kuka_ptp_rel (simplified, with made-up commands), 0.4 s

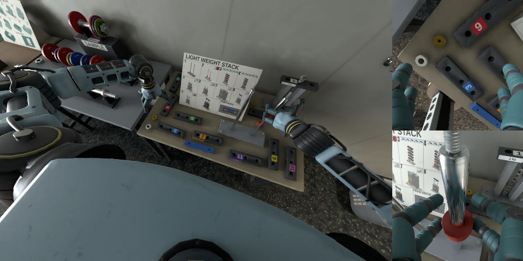R joints 29 64 -54 124 12 -41 147, 529 -175 252, 80 30 -51, 35 -94 -1, 35, tips 19 -26 131, 19 25 131, -19 26 131, -19 -26 131. L joints 59 70 -78 100 -103 75 -14, 443 360 161, 0 0 -100, 71 -71 0, 112, tips 19 66 131, 19 -66 131, -19 -66 131, -19 66 131. Torso joints 773. Base. Camera 112 22 713, 42 15 -90, 34 -94 0

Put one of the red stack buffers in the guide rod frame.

R: PTP_REL {A1 -10.03, A2 -9.74, A3 1.34, A4 -14.73, A5 -15.55, A6 9.95, A7 4.07}
R: GRIP(35.3)
R: SET_ring({ring_x 0.0, ring_y -0.1, ring_z -1.0})
L: PTP_REL {A1 -0.04, A2 -0.04, A3 -0.03, A4 -0.06, A5 -0.03, A6 -0.07, A7 -0.01}
